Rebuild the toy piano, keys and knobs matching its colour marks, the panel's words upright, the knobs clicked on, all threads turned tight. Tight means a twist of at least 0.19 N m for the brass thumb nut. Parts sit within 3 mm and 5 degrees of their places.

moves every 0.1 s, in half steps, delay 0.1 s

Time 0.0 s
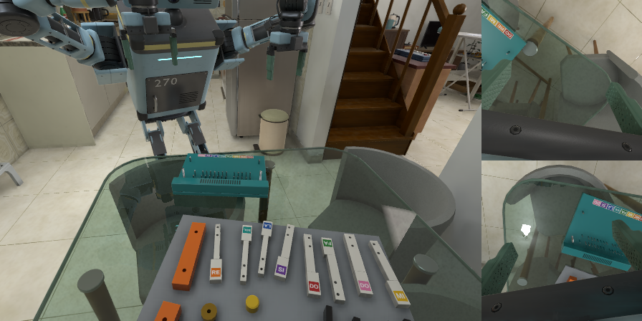C534 R442544433501600500586500551110e369509416 L538555457500600499587500550110e561516529

hold
R500506500e512532486 L500508500e508528491
R502522499e535586465 L499522498e516576478
R503540497501500502500e550622459 L501540497e517608469
R501548497e543612469 L502548499e513614468
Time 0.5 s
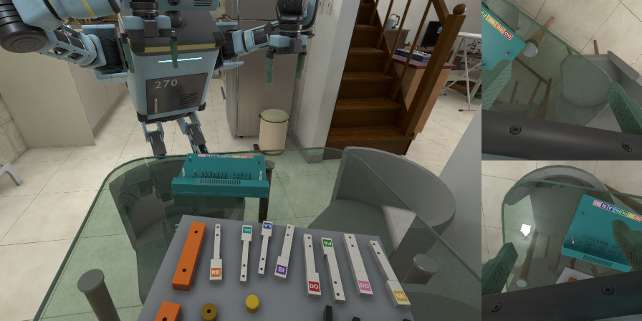C534 R442548433500600500586500551110e375525410 L538560456500600499587500550110e563530525

R500544500500500500500e522576482 L500544500e508604468
R499532503e508544491 L499532503e504572480
R498516501e501520497 L499516503e502530493
R499504503
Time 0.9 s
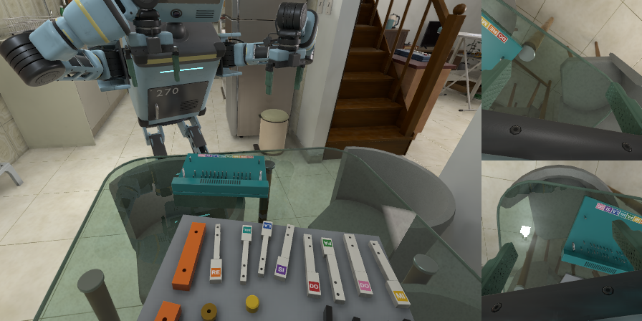C534 R442556433500600500586499551110e378537408 L538567457500600499586500550110e565546521

hold
hold
hold
hold
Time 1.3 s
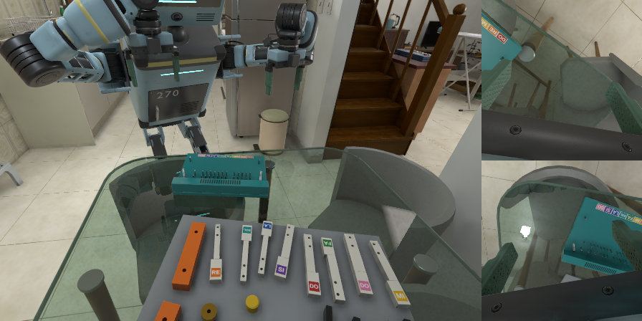C534 R442555433500600500586500551110e378536408 L538567457500600499586500550110e565546521

B501501499
B504505495
B508510490
B513516485
B517520481
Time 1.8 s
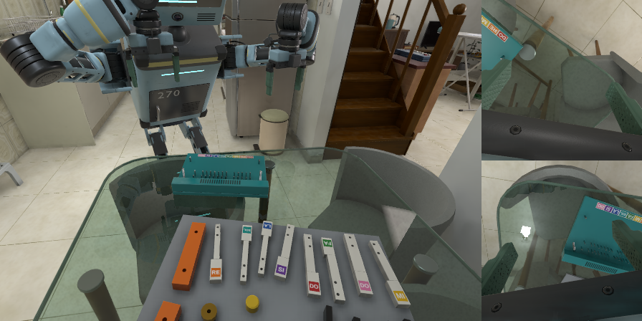C534 R443555433500600500587499549110e379536409 L540567454500600499588500548110e569546517

B520524477
B523527474
B526530471
B528533468
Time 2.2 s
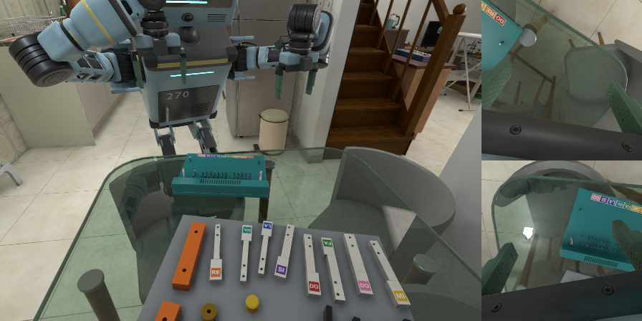C534 R449555429500600500590499543110e384536409 L547567443500600499591500542110e582546502

B530534466
B531535466
B531535466
B530535465
